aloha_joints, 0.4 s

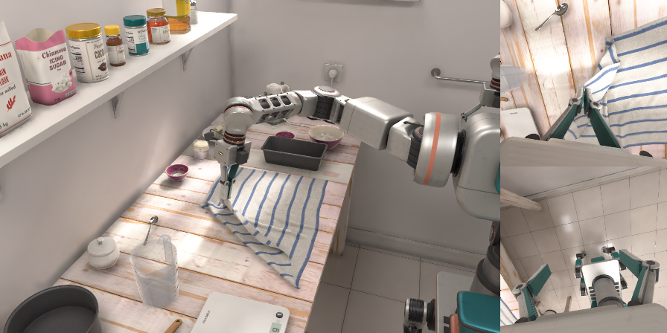R joints 123 0 -94 84 -101 107 -131, 489 74 996, 0 0 -100, 0 -100 0, 144. L joints 107 58 76 91 -59 -105 -49, -63 841 937, -15 13 -98, 91 -37 -19, 3. Torso joints 204. Camera -1096 384 1720, 80 29 -52, 34 -94 -1
[1.865, 1.018, 1.323, 1.587, -1.026, -1.832, -0.860, 0.02, 2.139, -0.002, -1.638, 1.472, -1.767, 1.875, -2.283, 1.00, 0.204]

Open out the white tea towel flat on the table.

[1.793, 1.248, 1.437, 1.336, -1.025, -1.620, -0.923, 0.04, 2.140, -0.003, -1.638, 1.472, -1.767, 1.875, -2.283, 1.00, 0.204]
